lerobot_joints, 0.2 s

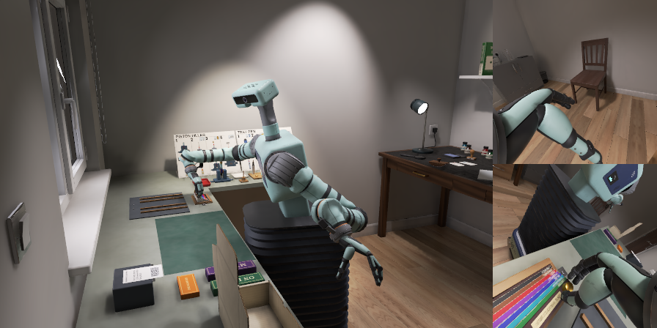R joints 28 72 -15 95 149 -117 -55, 409 -368 45, 0 0 -100, -40 92 0, 21, tips 13 23 104, 20 56 105, 6 57 105. L joints -40 7 77 138 55 -118 147, -47 628 116, 23 52 -82, 91 -42 -2, 81, tips 13 10 103, 18 -89 104, 3 -90 105. Torso joints 170. Base. Camera 316 1463 649, -8 -97 -24, -100 9 -2
{"right_j1.pos": 28.4, "right_j2.pos": 72.1, "right_j3.pos": -15.0, "right_j4.pos": 95.3, "right_j5.pos": 149.0, "right_j6.pos": -116.5, "right_j7.pos": -54.6, "right_grip.pos": 26, "right_thumb_x.pos": 12.9, "right_thumb_y.pos": 22.9, "right_thumb_z.pos": 104.3, "right_index_x.pos": 20.2, "right_index_y.pos": 56.3, "right_index_z.pos": 104.9, "right_middle_x.pos": 5.7, "right_middle_y.pos": 56.6, "right_middle_z.pos": 105.1, "left_j1.pos": -40.4, "left_j2.pos": 7.0, "left_j3.pos": 76.6, "left_j4.pos": 138.0, "left_j5.pos": 54.9, "left_j6.pos": -117.8, "left_j7.pos": 147.1, "left_grip.pos": 100, "left_thumb_x.pos": 12.7, "left_thumb_y.pos": 10.3, "left_thumb_z.pos": 103.3, "left_index_x.pos": 17.8, "left_index_y.pos": -89.0, "left_index_z.pos": 104.3, "left_middle_x.pos": 3.4, "left_middle_y.pos": -89.5, "left_middle_z.pos": 105.2, "t1.pos": 169.8, "forward.pos": 0.0, "left.pos": 0.0, "turn_left.pos": 0.0}

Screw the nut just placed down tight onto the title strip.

{"right_j1.pos": 28.6, "right_j2.pos": 72.1, "right_j3.pos": -15.2, "right_j4.pos": 95.1, "right_j5.pos": 149.0, "right_j6.pos": -116.6, "right_j7.pos": -54.5, "right_grip.pos": 26, "right_thumb_x.pos": 13.0, "right_thumb_y.pos": 22.7, "right_thumb_z.pos": 104.3, "right_index_x.pos": 20.2, "right_index_y.pos": 56.5, "right_index_z.pos": 105.0, "right_middle_x.pos": 5.7, "right_middle_y.pos": 56.7, "right_middle_z.pos": 105.1, "left_j1.pos": -40.3, "left_j2.pos": 7.0, "left_j3.pos": 76.6, "left_j4.pos": 138.0, "left_j5.pos": 54.9, "left_j6.pos": -117.8, "left_j7.pos": 147.1, "left_grip.pos": 100, "left_thumb_x.pos": 12.7, "left_thumb_y.pos": 10.2, "left_thumb_z.pos": 103.3, "left_index_x.pos": 17.8, "left_index_y.pos": -89.0, "left_index_z.pos": 104.3, "left_middle_x.pos": 3.4, "left_middle_y.pos": -89.4, "left_middle_z.pos": 105.3, "t1.pos": 169.8, "forward.pos": 0.0, "left.pos": 0.0, "turn_left.pos": 0.0}
